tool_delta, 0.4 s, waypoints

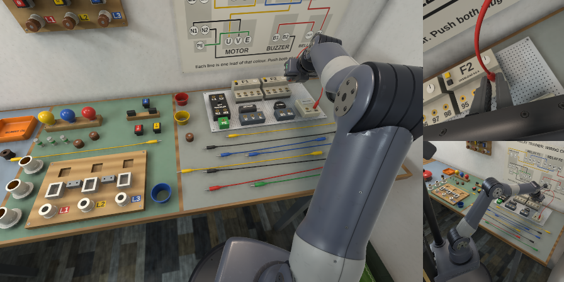R 314 442 660, 2 79 61, 100 0 -4, 10. Base. Head 20 52. Camera 545, 0 79 61, 100 0 0

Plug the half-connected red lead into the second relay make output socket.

R491502519501503499490 B500500500
